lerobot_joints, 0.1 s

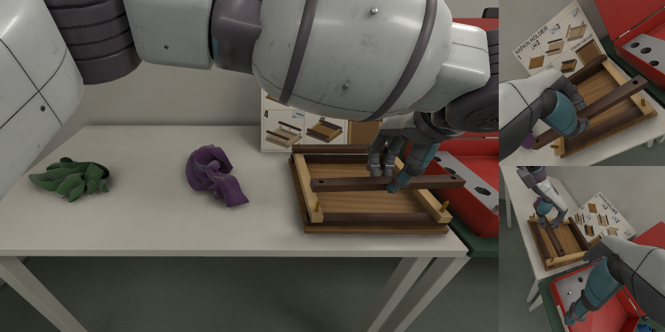R joints 152 92 -93 103 111 -79 -26, 605 -553 229, 0 0 -100, 77 64 0, 119, tips 21 -12 152, 30 128 154, 6 128 155. L joints 145 0 -97 101 71 -87 103, 645 -279 134, 0 0 -100, -100 -2 0, 18, tips 21 -39 152, 29 -77 154, 5 -77 154. Torso joints 267. Base. Head 0 35. Camera 270 0 431, 81 0 -58, 0 -100 0
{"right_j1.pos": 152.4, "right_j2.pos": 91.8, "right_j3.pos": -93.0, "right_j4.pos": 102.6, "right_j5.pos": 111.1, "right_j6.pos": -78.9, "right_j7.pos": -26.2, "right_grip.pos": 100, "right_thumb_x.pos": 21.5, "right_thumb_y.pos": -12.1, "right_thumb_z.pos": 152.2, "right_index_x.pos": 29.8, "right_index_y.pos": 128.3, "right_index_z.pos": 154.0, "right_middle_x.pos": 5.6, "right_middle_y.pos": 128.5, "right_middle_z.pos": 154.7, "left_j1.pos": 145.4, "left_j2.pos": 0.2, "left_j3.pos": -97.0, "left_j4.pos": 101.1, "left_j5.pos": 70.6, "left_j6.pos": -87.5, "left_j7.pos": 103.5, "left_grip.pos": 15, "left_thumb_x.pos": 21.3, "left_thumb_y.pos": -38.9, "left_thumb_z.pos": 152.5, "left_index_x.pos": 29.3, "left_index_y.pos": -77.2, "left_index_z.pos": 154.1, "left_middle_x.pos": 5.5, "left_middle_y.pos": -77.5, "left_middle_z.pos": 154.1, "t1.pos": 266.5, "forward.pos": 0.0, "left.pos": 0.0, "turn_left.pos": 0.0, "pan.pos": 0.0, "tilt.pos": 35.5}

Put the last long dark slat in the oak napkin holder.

{"right_j1.pos": 152.4, "right_j2.pos": 91.8, "right_j3.pos": -93.0, "right_j4.pos": 102.6, "right_j5.pos": 111.1, "right_j6.pos": -78.9, "right_j7.pos": -26.2, "right_grip.pos": 100, "right_thumb_x.pos": 21.4, "right_thumb_y.pos": -12.5, "right_thumb_z.pos": 152.7, "right_index_x.pos": 29.8, "right_index_y.pos": 128.4, "right_index_z.pos": 154.0, "right_middle_x.pos": 5.7, "right_middle_y.pos": 128.4, "right_middle_z.pos": 154.6, "left_j1.pos": 144.9, "left_j2.pos": 0.3, "left_j3.pos": -97.3, "left_j4.pos": 102.2, "left_j5.pos": 69.8, "left_j6.pos": -87.0, "left_j7.pos": 103.7, "left_grip.pos": 2, "left_thumb_x.pos": 23.6, "left_thumb_y.pos": -64.8, "left_thumb_z.pos": 143.5, "left_index_x.pos": 29.5, "left_index_y.pos": -60.5, "left_index_z.pos": 148.4, "left_middle_x.pos": 6.5, "left_middle_y.pos": -67.6, "left_middle_z.pos": 150.0, "t1.pos": 266.6, "forward.pos": 0.0, "left.pos": 0.0, "turn_left.pos": 0.0, "pan.pos": 0.0, "tilt.pos": 35.5}
